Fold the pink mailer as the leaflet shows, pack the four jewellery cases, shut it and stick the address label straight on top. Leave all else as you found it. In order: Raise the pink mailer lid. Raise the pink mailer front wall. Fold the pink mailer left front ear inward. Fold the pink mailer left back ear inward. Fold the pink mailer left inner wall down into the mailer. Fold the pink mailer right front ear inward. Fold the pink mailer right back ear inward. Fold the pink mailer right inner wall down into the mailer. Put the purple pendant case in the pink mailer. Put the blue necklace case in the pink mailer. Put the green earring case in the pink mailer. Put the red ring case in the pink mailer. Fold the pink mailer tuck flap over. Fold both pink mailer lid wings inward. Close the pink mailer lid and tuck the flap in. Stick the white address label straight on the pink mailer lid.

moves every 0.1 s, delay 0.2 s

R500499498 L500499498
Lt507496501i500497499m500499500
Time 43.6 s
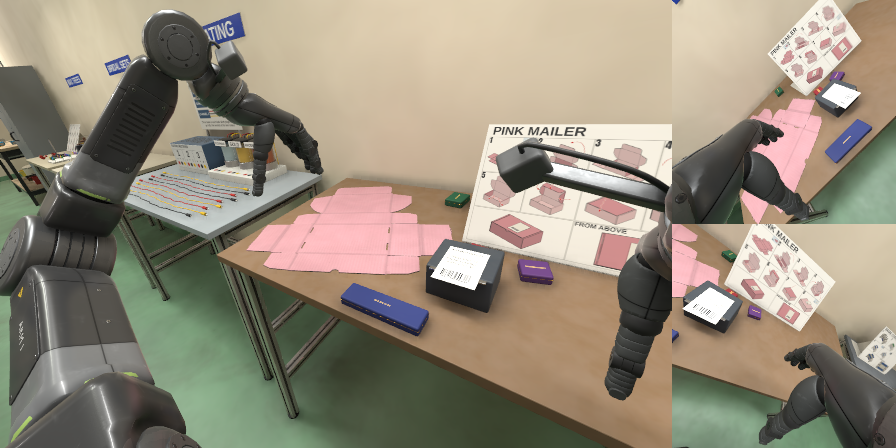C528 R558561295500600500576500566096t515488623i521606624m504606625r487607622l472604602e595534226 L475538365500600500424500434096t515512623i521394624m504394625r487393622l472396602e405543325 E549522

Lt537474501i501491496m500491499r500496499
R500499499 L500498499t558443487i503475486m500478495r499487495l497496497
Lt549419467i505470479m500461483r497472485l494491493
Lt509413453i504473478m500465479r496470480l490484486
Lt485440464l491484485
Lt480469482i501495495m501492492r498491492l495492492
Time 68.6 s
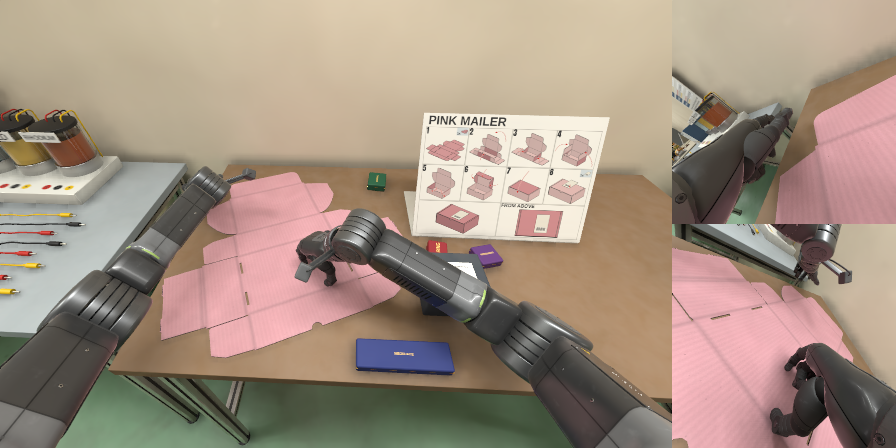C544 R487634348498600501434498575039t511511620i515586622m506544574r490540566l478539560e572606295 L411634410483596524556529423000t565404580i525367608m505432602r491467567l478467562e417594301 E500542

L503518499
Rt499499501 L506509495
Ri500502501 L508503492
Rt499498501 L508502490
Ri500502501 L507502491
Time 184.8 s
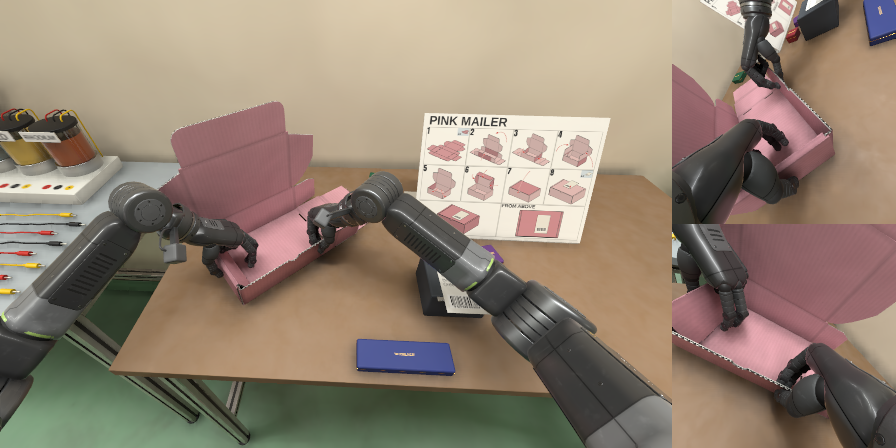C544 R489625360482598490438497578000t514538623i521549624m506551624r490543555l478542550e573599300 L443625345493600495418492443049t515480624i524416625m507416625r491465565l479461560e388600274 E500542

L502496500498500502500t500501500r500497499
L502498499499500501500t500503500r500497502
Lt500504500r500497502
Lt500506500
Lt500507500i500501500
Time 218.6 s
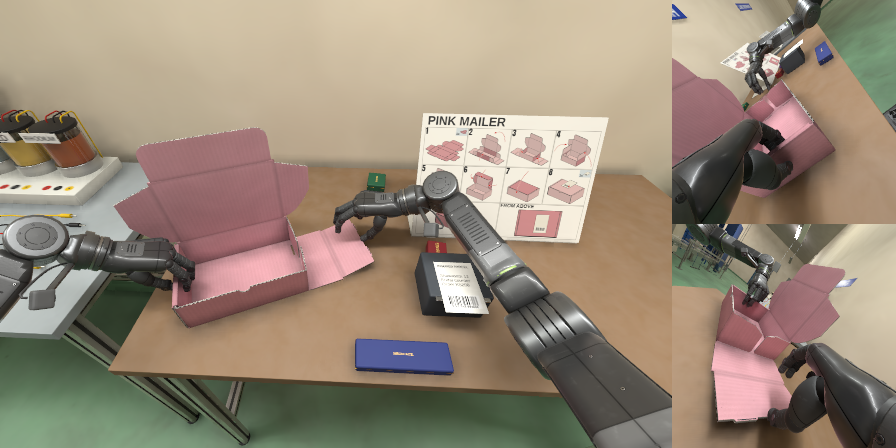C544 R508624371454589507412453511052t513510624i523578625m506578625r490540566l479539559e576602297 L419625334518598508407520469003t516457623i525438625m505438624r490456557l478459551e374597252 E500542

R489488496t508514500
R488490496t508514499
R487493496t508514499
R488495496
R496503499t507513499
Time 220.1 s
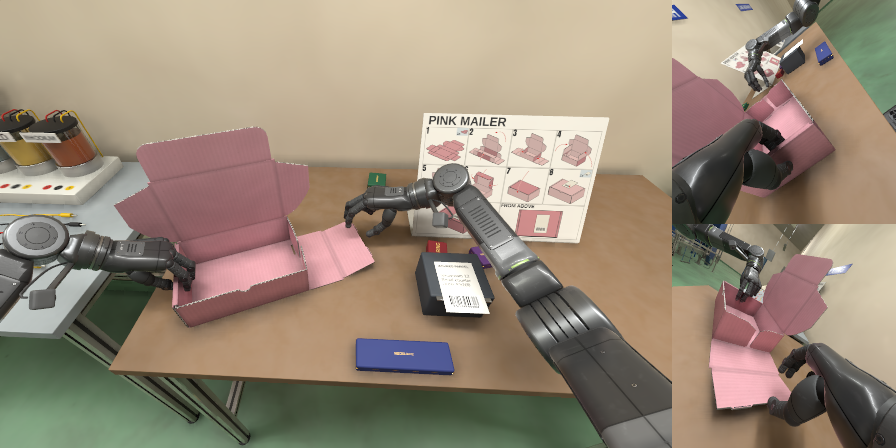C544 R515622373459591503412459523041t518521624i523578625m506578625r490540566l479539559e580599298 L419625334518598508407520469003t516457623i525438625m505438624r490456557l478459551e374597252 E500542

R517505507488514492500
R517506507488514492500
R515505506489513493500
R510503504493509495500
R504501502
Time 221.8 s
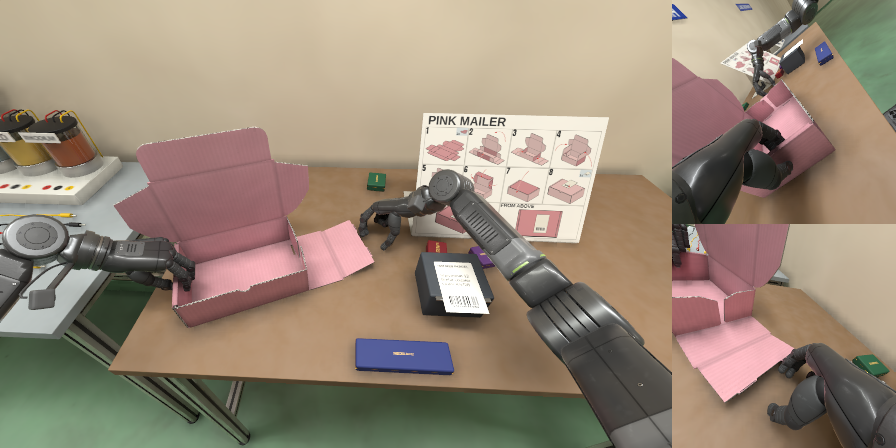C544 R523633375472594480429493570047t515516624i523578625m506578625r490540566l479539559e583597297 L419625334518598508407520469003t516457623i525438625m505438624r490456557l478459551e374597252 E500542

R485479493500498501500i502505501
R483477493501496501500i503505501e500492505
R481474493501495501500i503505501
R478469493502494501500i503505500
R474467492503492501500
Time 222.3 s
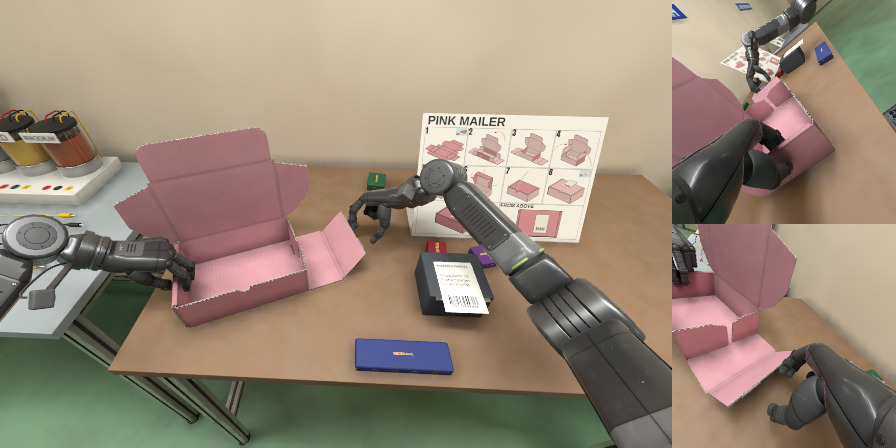C544 R516624372471594481429492570046t515516624i522576625m506578625r490540566l479539559e583595298 L418625334518598508407520469003t516457623i525438625m505439624r490456557l478459551e374596252 E500542

R472468492505490501500
R469471491507489501500
R469476491507489501500
R479486494504493501500
R490494498i500500501
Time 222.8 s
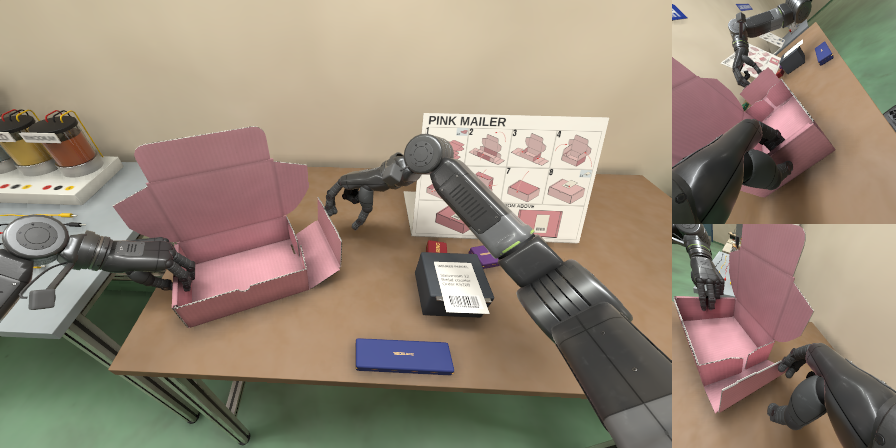C544 R502608368471595485420485557048t515516624i525579625m506578625r490540566l479539559e579590303 L419625334518598508407520469003t516457623i525438625m505438624r490456557l478459551e374597252 E500542

hold
Ri500499500
R500500500
R500500500
hold
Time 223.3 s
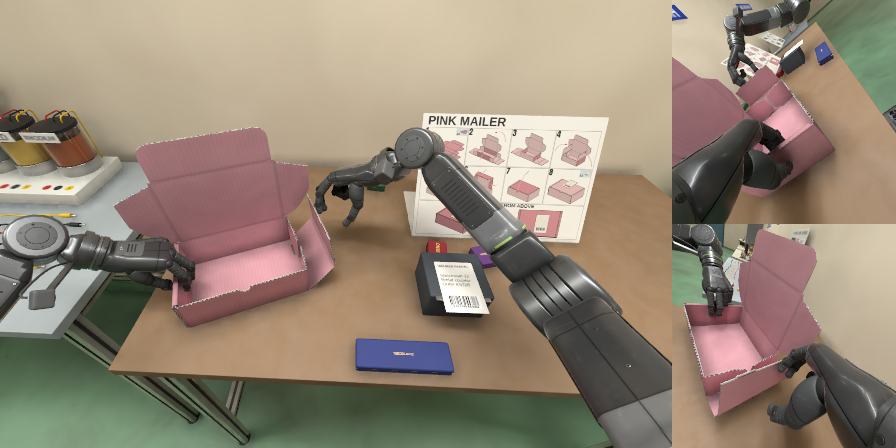C544 R498606367471595486417483554047t515516624i524578626m506578625r490540566l479539559e577589304 L419625334518598508407520469003t516457623i525438625m505439624r490456557l478459551e374597252 E500542

R499501499502497500500t500495500i500507500m500506500
R497503497504493501500t500492500i500510500m500508500
R496504495506491502500i499510500
R495505494506490502500i500508499
R494504494506490502500t500499500i500505499
R492502493506489502500
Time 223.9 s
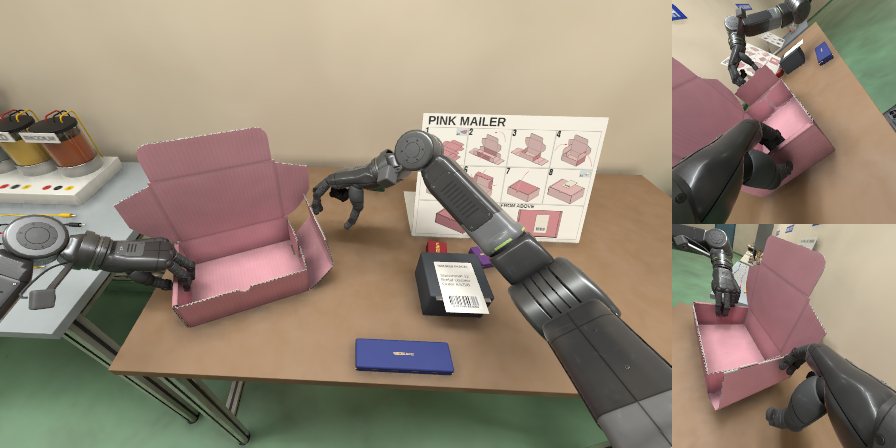C544 R498606366471595487415481548059t515510624i524584626m507584625r490540566l479539559e576591304 L419625334518598508407520469003t516457623i525438625m505439624r490456557l478459551e374597252 E500542

R491501493506490502500i500501500
R490500492506490502500i501499500
R490501493505490502500i501499501
R488502493505489502500i501498501
R488502493505489503500
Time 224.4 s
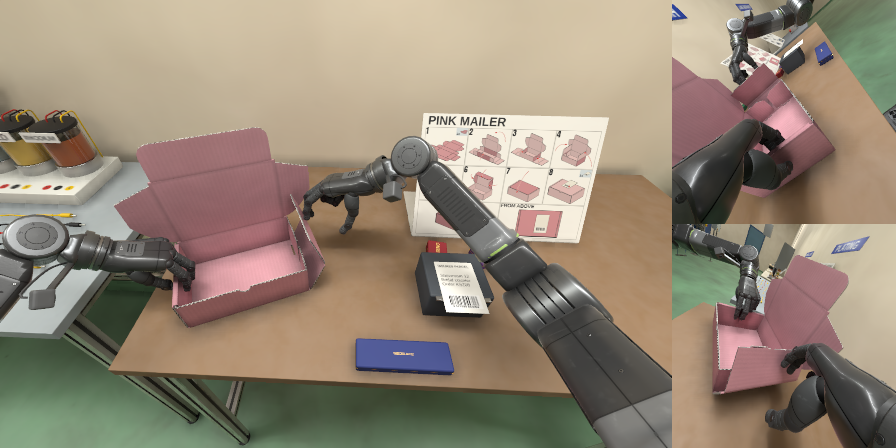C544 R494607362469595493408472529064t515508624i523589625m507586625r490540566l479539559e575593303 L419625334518598508407520469003t516457623i525438625m505439624r490456557l478459551e374597252 E500542

R487502493505489503500i501498500
R483503491506489501500
R473505487508490498500
R470507486507490496500
R475510489504490496500
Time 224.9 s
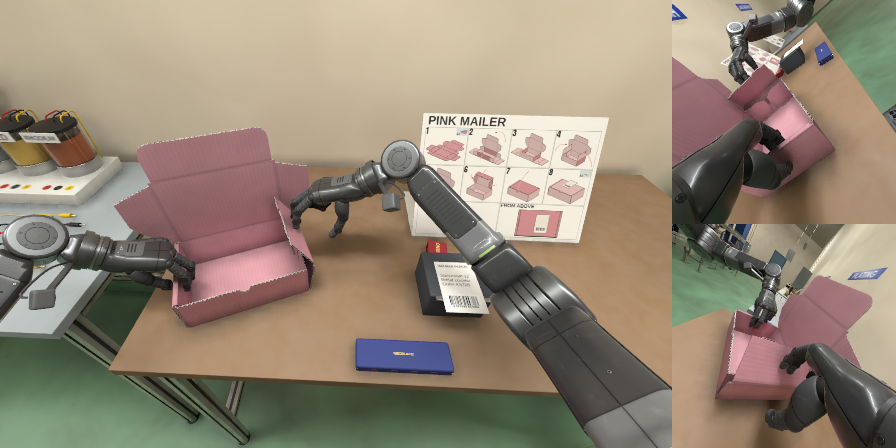C544 R487608358466594496406467508063t515508624i524586625m507586625r490540566l479539559e570594303 L419625334518598508407520469003t516457623i525438625m505439624r490456557l478459551e374597252 E500542

R483511494501490497500
R488513498500490497500i500502500
R492513500500491498500
R494515501500494499500i500502500
R496516501500497499500
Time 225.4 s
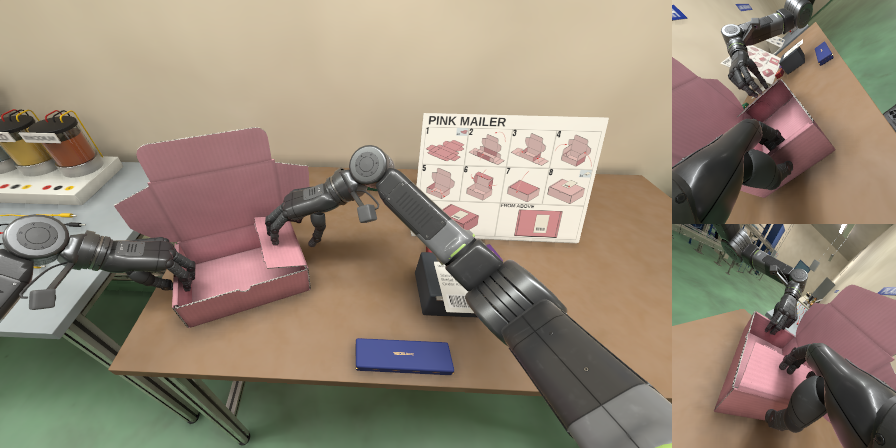C544 R477612354471596498405471492062t515508624i524584625m507586625r490540566l479539559e561593305 L419625334518598508407520469003t516457623i525438625m505438624r490456557l478459551e374597252 E500542

R498518501500498500500
R500515502500498500500
hold
hold
hold
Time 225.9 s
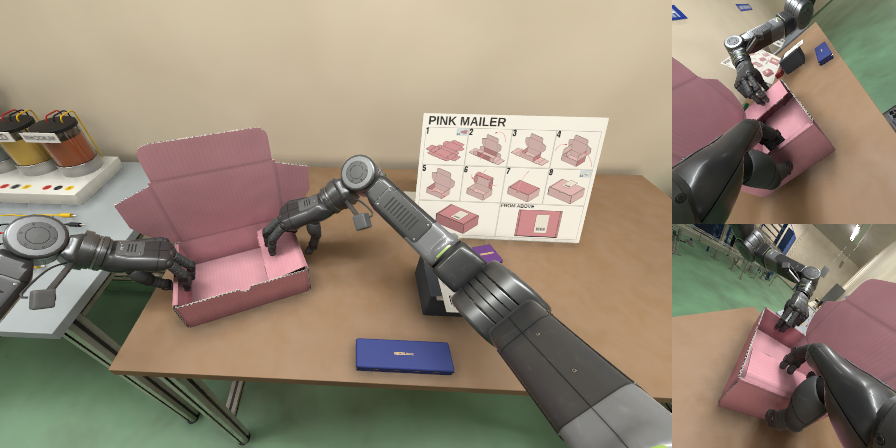C544 R475620354473596495405472483063t515508624i524586625m506586625r490540566l479539559e557594305 L419625334518598508407520469003t516457623i525438625m505438624r490456557l478459551e374597252 E500542

R501499504500497498500t500503500i500497500
R501499506501494497500t500505500i500495500
R500499506501493496500t500505500i500495500
R501501504501493496500t500504500i499500500
R502503503501494496500t500504500i499501500
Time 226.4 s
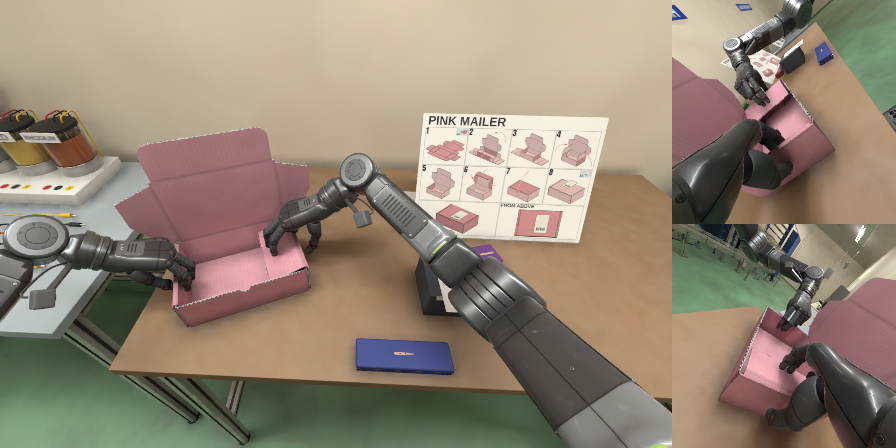C544 R475620355475597494406474479060t515510624i524584625m507587625r490540566l479539559e555592306 L419625334518598508407520469003t516457623i525438625m505438624r490456557l478459551e374597252 E500542

R503504502501494497500t500504500
R504504502501495497500t500504500
R504504502501495497500t500503500
R503504502t500503500
R503505501t500503500
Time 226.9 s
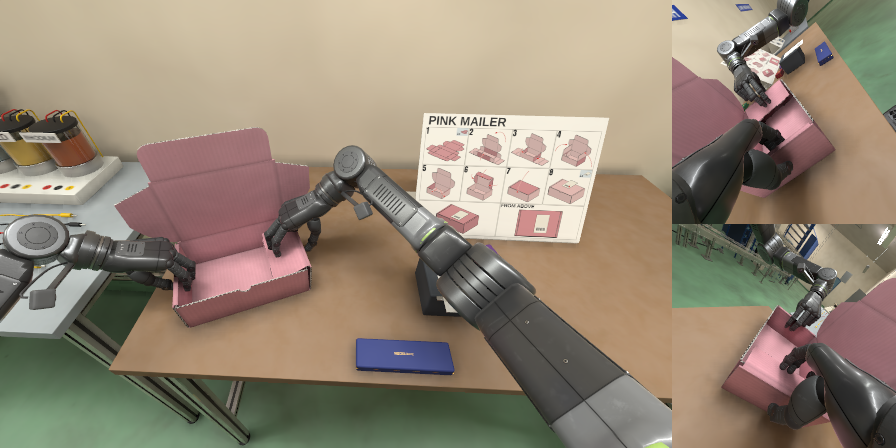C544 R476621356481598494407480469054t515517624i523584625m506586625r490540566l479539559e551588308 L419625334518598508407520469003t516457623i525438625m505438624r490456557l478459551e374597252 E500542

Rt500503500i501500500
Rt500503500
Rm500499500
Rt499503500i500499500m500499500
hold
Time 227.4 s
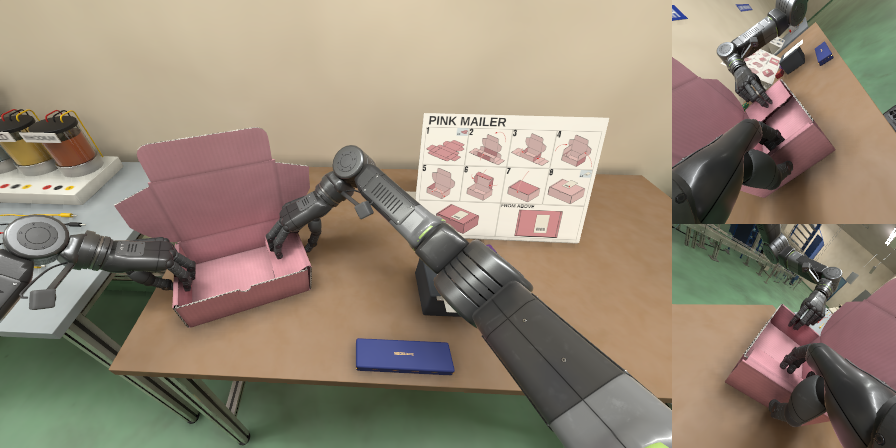C544 R477622356482598494408481466050t516522624i524586625m506587625r490540566l479539559e550587309 L419625334519598508407520469003t516457623i525438625m505438624r490456557l478459551e374597252 E500542

Rt500503500
Rm500499500
Rt500503500
Rt500502500i498501500m498501500
Rt501510500i498494500m498494500
Ri498488500m498488500
Rt501510499
Rt502517497i500492500m500492500
Rt503523493i500496500m500497500
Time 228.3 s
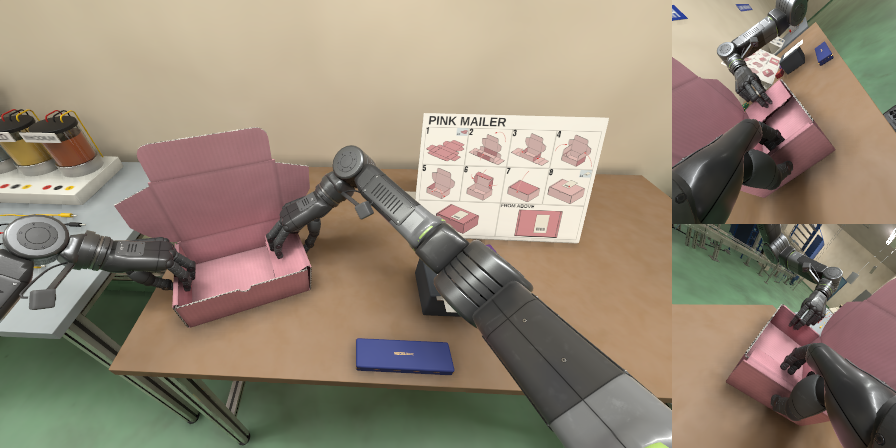C544 R477623356482598494408481466040t515529625i522583625m504584626r490540566l479539559e550587309 L419625334518598508407520469003t516457623i525438625m505438624r490456557l478459551e374597252 E500542

Rt503523493
Rt502518494
Rt502515494i500497500
hold
hold
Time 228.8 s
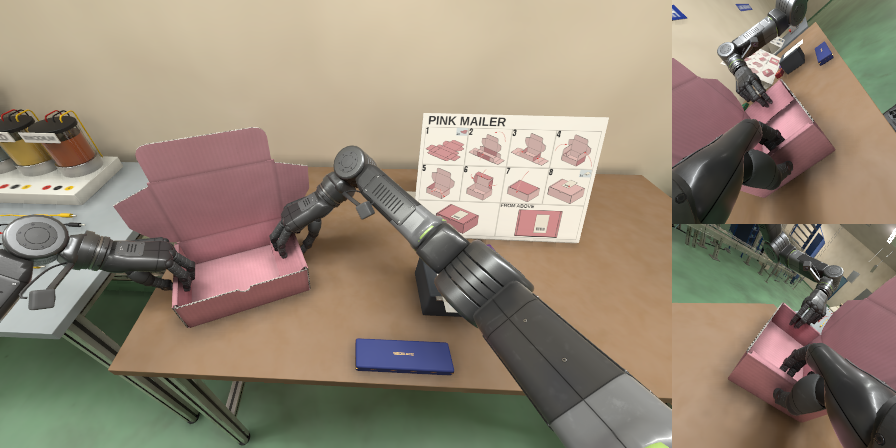C544 R478623357483598494408482466026t516538624i521579626m504580626r490540566l479539559e550587308 L419625334518598508407520469003t516457623i525438625m505439624r490456557l478459551e374597252 E500542

hold
hold
R498500500t500499500i502498500m502497499
R499500500t500506498i502494499m502493498r500500498l500501498
R500500500t501514494i501491498m502490497r500500497l501500497
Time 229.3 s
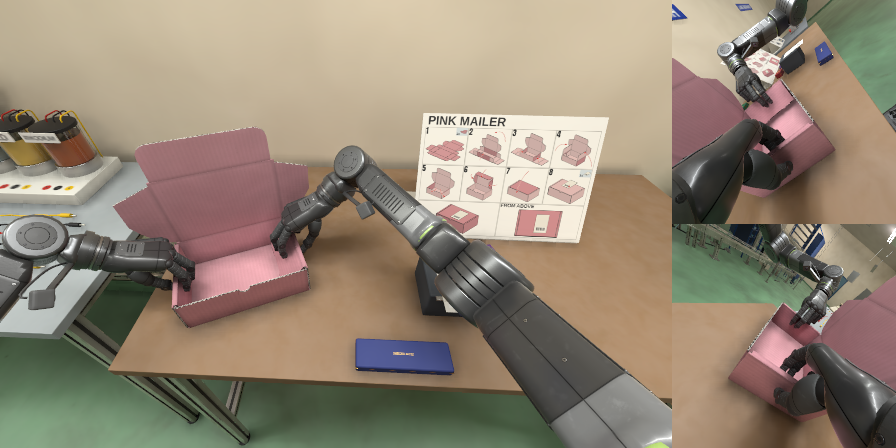C544 R478623357483598494408482466026t516539623i522579626m504580626r490540566l479539559e550587308 L419625334518598508407520469003t516457623i525438625m505439624r490456557l478459551e374597252 E500542

R502500501t501519493i500491499r500500497l501501497
R502500501t502518493i499493499r500500497l501501497
R501500501r500500497
R500500501i499494499m499494499r500500497l500500498
R500500500r500500497l500500498
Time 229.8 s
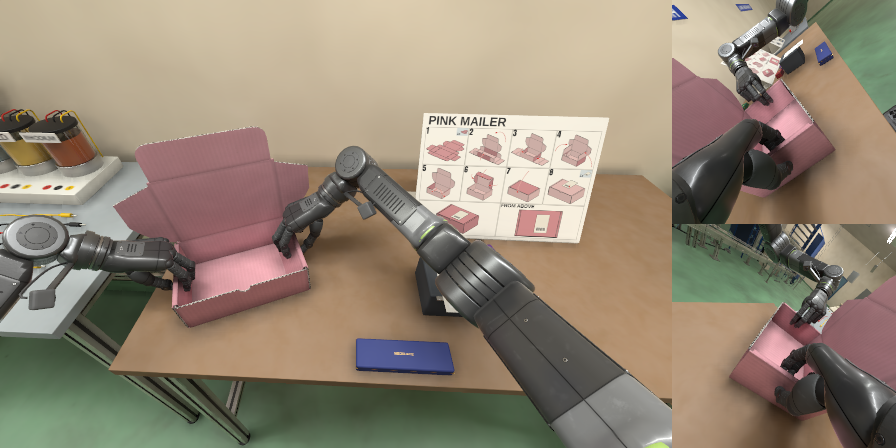C544 R479623357483598494408482466017t516542622i523574625m506574624r490540562l479540556e550587308 L419625334518598508407520469003t516457623i525438625m505439624r490456557l478459551e374597252 E500542

R500499500l500501498
Rt503512495i500494499r500501497l500501498
R500499501
Rm500494499l500501499
Rr500501499l500501499
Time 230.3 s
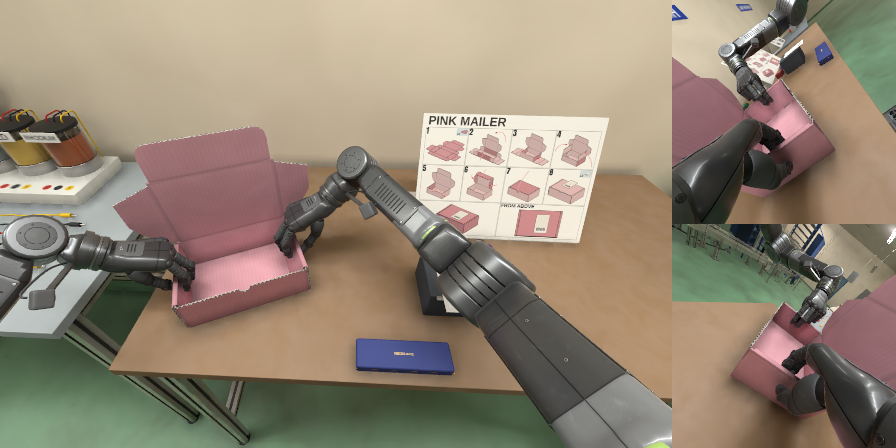C544 R479623357483598494408482466014t516544622i523573625m506573625r490540559l479541553e551587308 L419625334519598508407520469003t516457623i525438625m505438624r490456557l478459551e374597252 E500542

hold
Rt503513495i499493499m500494498r500501499
Rt504522489i499488497m500489496
R501501501t505529484i498484496m499485495
Rt506529484m499485495r500501500
Ri498483496m499484495
hold
R501501501t506529483
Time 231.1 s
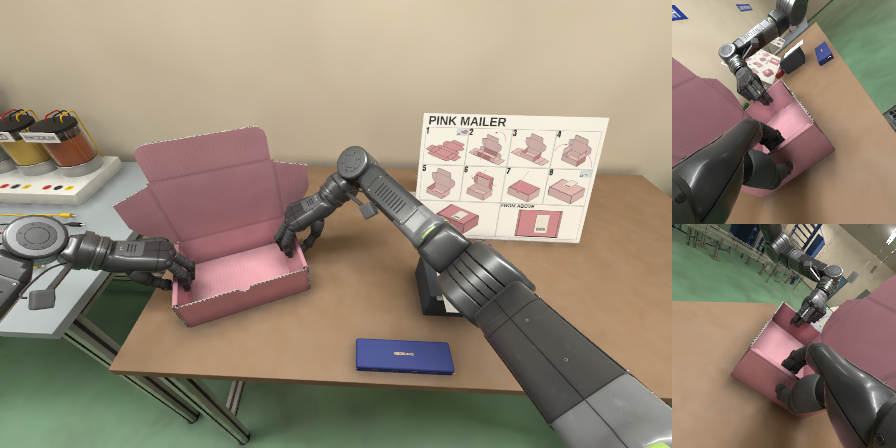C544 R479624357483598494408481466012t516545622i523572625m506573625r490542556l478542551e550587309 L419625334519598508407520469003t516457623i525438625m505438624r490456557l478459551e374597252 E500542

hold
hold
hold
hold
R501500501499500503500
R502500501498500505500
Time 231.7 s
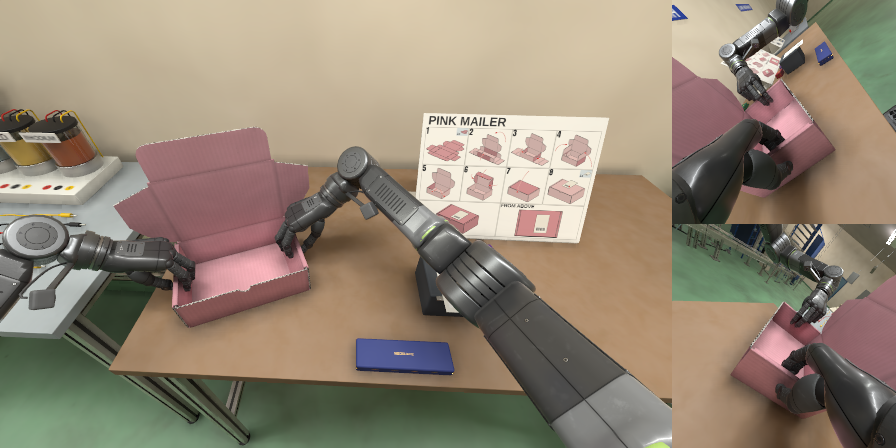C544 R479624357482598494408481466012t516545622i523572625m505572625r490543556l478542551e550587309 L419625334518598508407520469003t516457623i525438625m505438624r490456557l478459551e374597252 E500542

R502501501497500508500
R502501501496501509500
R502501501496501510500
R502500501497500509500t507527484i499483495m500484494
R502500501497500507500
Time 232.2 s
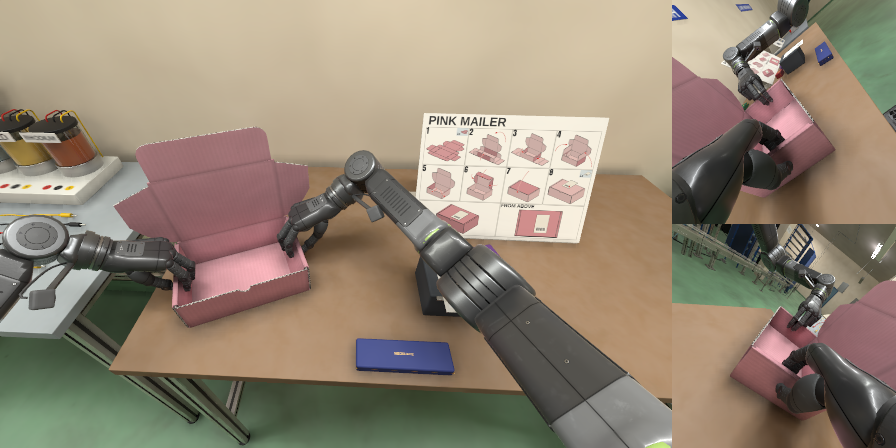C544 R480624357475596491410473466011t516546622i523572625m505572625r490543556l478542551e551589308 L419625334519598508407520469003t516457623i525438625m505438624r490456557l478459551e374597252 E500542

R501500501498500504500
R501500501499500502500
Rt506525486i498481495m499482493
hold
hold
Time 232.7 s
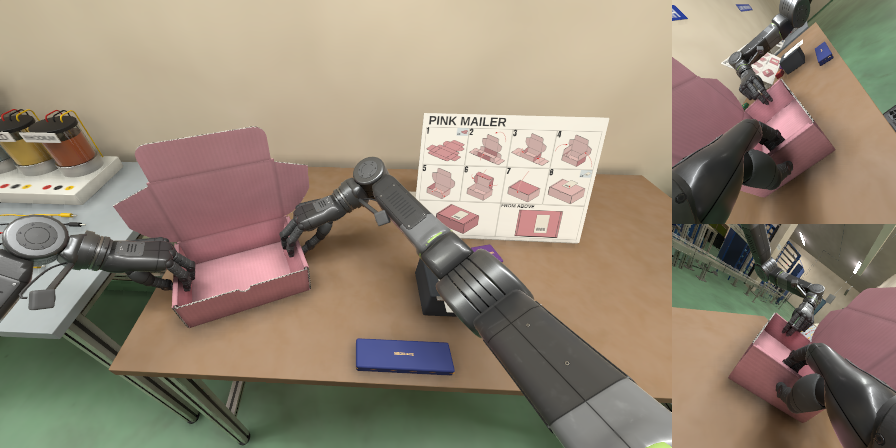C544 R480624357464592487413462468011t517547621i524573625m506573626r490543556l478542551e551590307 L419625334519598508407520469003t516457623i525438625m505438624r490456557l478459551e374597252 E500542

hold
R499498500502500494500t505519490i498486496m500487495
R498497499504500488500t502507497i499495499m500495499e503491504
R495496499506501484500t500499500i500501500m500501500
R494498498506501484500i501502500m500502500
R493499497506500484500t500500499i500502500m500502500
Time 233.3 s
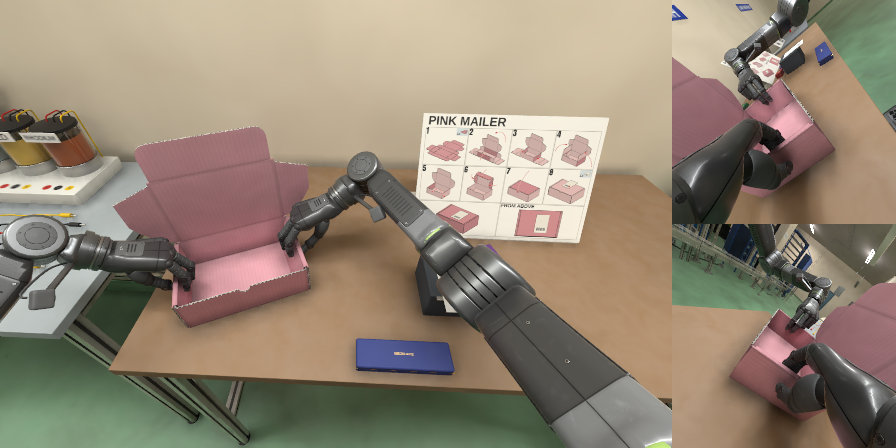C544 R480624357474596490410472466013t516545622i523573625m505573626r490543556l478542551e551588308 L419625334518598508407520469003t516457623i525438625m505438624r490456557l478459551e374597252 E500542

R492500497506500484500t500501499i500502500m500502500
R492502497507500484500t501501499i500503500m500502500e492485505
R492504497508500484500t501504498m500502500e492483505
R493507497508500485500t501506497e493483505
R494509498508500486500t501508497m499501500e492485504
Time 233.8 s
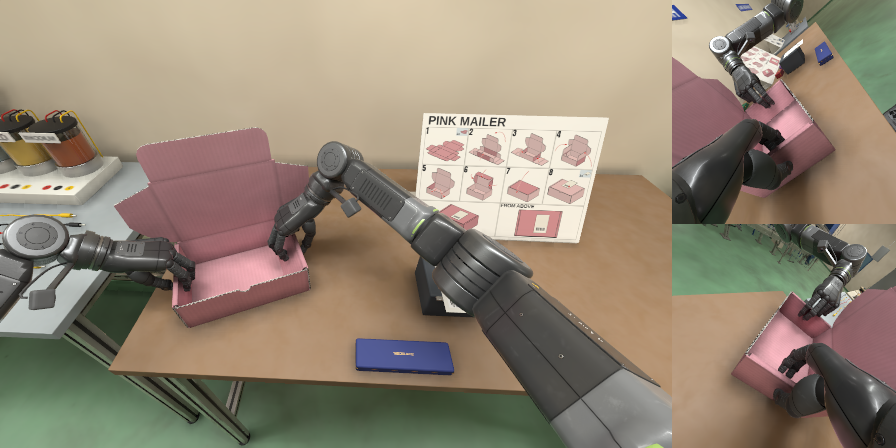C544 R477624357502600502406502466026t516537623i523578625m506578626r490543556l478542551e548582310 L419625334518598508407520469003t516457623i525438625m505438624r490456557l478459551e374597252 E500542

R496509498507499487500t502511496e492485503
R497507499506499489500t499500500i500498500m501498499r500497509l501497508e492485503
Rt500504499i500495500m501494499r500498508l501498507
R498503499501500498500t501511496i499492499m501491498r500499503l501499503
Rt501517494i499492499r500500497l500500498
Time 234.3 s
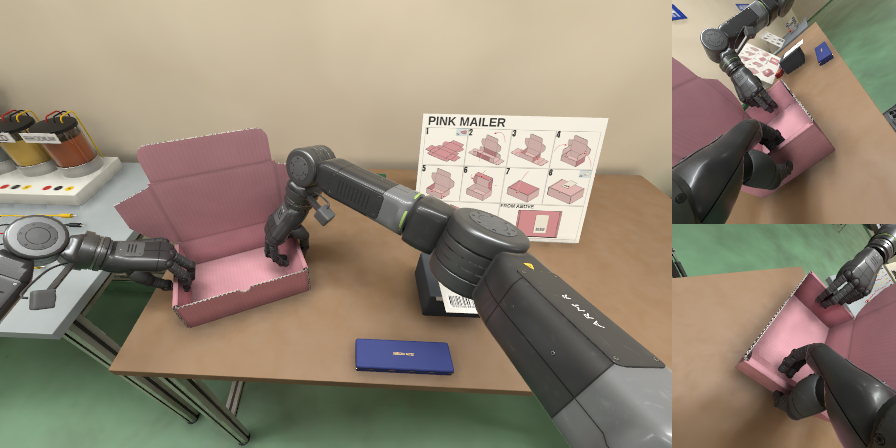C544 R477626356524596514410527467029t516534623i524578625m506578625r490541561l479540555e545574312 L419625334518598508407520469003t516457623i525438625m505438624r490456557l478459551e374597252 E500542

R500501500500500500500t501513496i500496499m500497499r500500497l500500498
R499501500t501509498i500499500m500499500r500500497l500501498
Rt499500502i499493501m498492502
Rt499501502
Rt499503501m498493501
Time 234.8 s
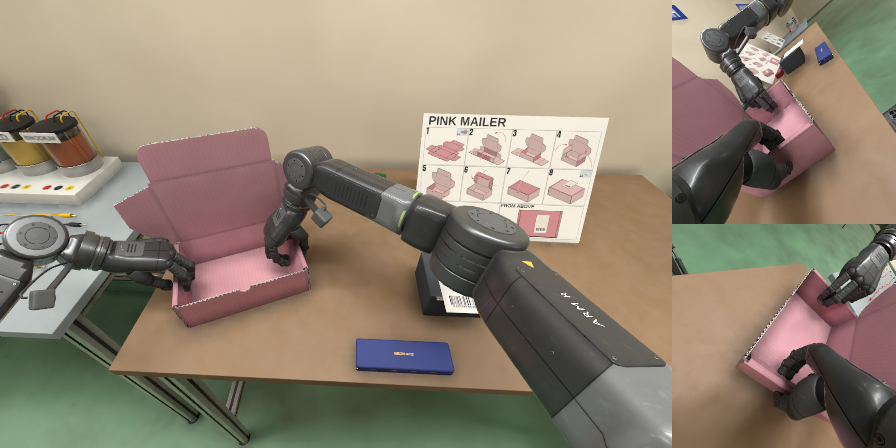C544 R477627356525596514410528467025t515534624i523574625m506573625r490541560l479540554e545573312 L419625334518598508407520469003t516457623i525438625m505438624r490456557l478459551e374597252 E500542

Rt500508499i499495500
Rt501513497
Rt501511497 L501512498
Rt501508497m500495499
hold
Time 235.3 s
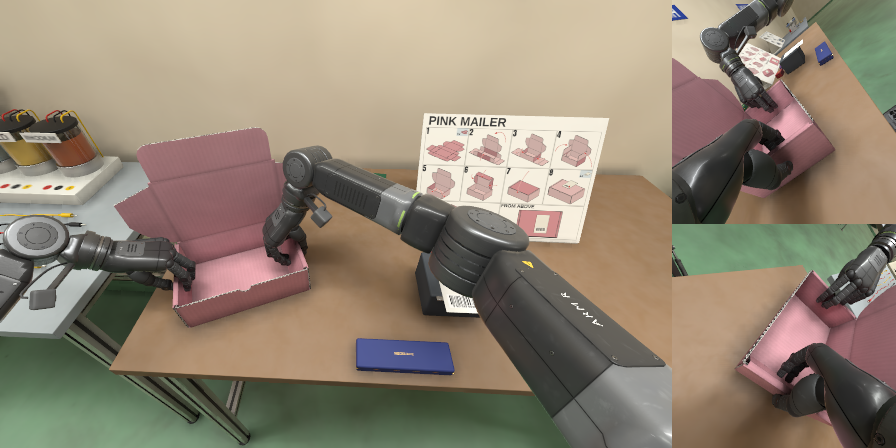C544 R476626356524596514410527467024t514531626i522570627m504570627r490541559l479540554e545573312 L419625334518598508407520469003t516457623i525438625m505438624r490456557l478459551e374597252 E500542

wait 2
Rt502508498i501491498m503494498r500499507l500499506
Rt503523492i500484495m502487494r500500505l500499504
Rt505536483i499477492m501480491r499501501l501500500
Rt505541480i498477492m500479491r500500497
Rt505539481r500500497
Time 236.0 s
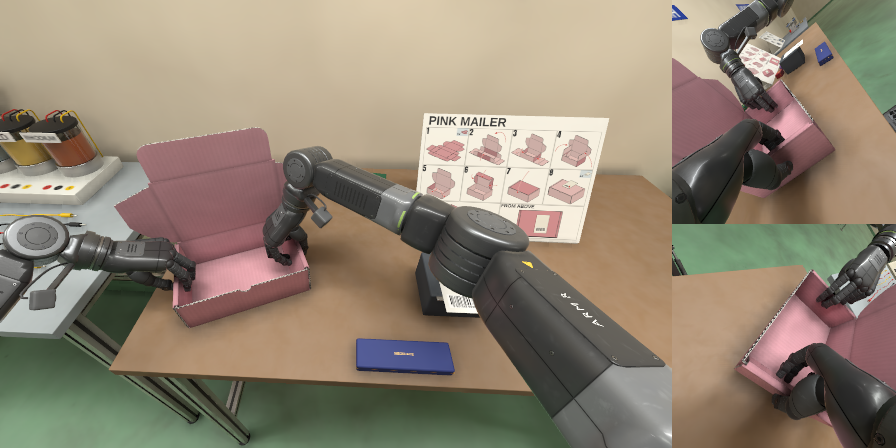C544 R476627356524596514410527467021t515531625i523567626m506568626r490540564l479539558e545573312 L419625334519598508407520469003t516457623i525438625m505438624r490456557l478459551e374597252 E500542

R499500500500500499500t505536481i497484494m499488494r500501497l500500498
R500500500500500499500t505536481i498492497m499496499l500500498e500495501
Rl500500498e501493502
R500500500500500500500t505535481r500501497l500501498
R499501500500500500500i499489495m500494497l500501498
